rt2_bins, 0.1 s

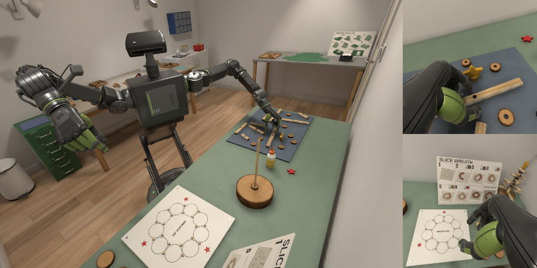R 520 -297 379, 1 43 -90, 100 -1 1, 18, tips 15 23 124, 15 70 125, 6 43 75, -10 40 66, -21 39 60. L 396 510 50, 25 -35 -90, -85 -53 -3, 19, tips 15 -23 124, 15 -71 125, 6 -44 74, -10 -41 66, -22 -39 60. Base. Camera 1044 -236 671, -76 35 -55, 47 88 -9

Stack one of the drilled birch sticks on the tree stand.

0 128 128 128 128 128 128 208 128 128 128 128 128 128 128 128 128 128 128 128 128 128 128 129 128 123 128 128 128 207 128 128 128 128 128 128 128 128 128 128 128 128 128 128 128 128 128 128
